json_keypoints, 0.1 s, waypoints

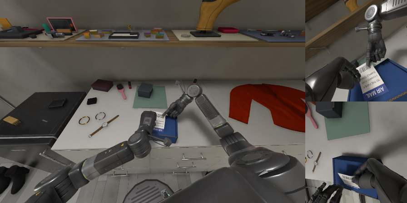R 410 -251 917, -19 92 -34, 41 -24 -88, 0, tips 17 45 124, 19 54 126, 6 45 63, -10 43 56, -22 42 51. L 394 -175 925, 42 -33 -85, -73 43 -53, 0, tips 15 -42 124, 22 -52 125, 4 -49 125, -12 -51 122, -28 -85 109. Base. Head -22 43. Camera 81 -34 1410, 66 -28 -70, -38 -92 1
{"right": {"points": [433.5, -361.4, 957.3, 406.1, -248.5, 925.7, 414.3, -253.2, 908.1], "thumb": [16.8, 44.9, 124.5], "index": [19.3, 54.2, 126.1], "middle": [6.4, 44.8, 62.8], "ring": [-9.9, 42.5, 55.8], "little": [-21.9, 42.1, 50.8]}, "left": {"points": [343.3, -135.6, 1026.7, 386.6, -170.5, 919.9, 401.2, -179.1, 930.6], "thumb": [14.7, -41.9, 123.9], "index": [21.5, -51.5, 125.5], "middle": [3.6, -49.5, 124.9], "ring": [-12.0, -50.8, 121.7], "little": [-27.8, -85.0, 109.2]}, "base": [0.0, 0.0, 0.000], "head": [-0.391, 0.749]}

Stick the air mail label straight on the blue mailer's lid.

{"right": {"points": [434.1, -361.4, 945.9, 408.4, -248.9, 911.8, 415.8, -254.4, 894.0], "thumb": [19.8, 60.9, 117.5], "index": [19.6, 36.0, 118.3], "middle": [6.4, 43.8, 64.0], "ring": [-10.0, 41.7, 56.6], "little": [-21.5, 42.1, 50.8]}, "left": {"points": [308.3, -157.8, 1024.8, 351.5, -192.7, 918.0, 366.0, -201.4, 928.6], "thumb": [15.6, -44.0, 122.4], "index": [21.0, -48.9, 124.9], "middle": [3.7, -48.8, 124.6], "ring": [-12.0, -50.7, 121.7], "little": [-27.8, -85.1, 109.1]}, "base": [-0.2, 0.0, 0.000], "head": [-0.380, 0.750]}
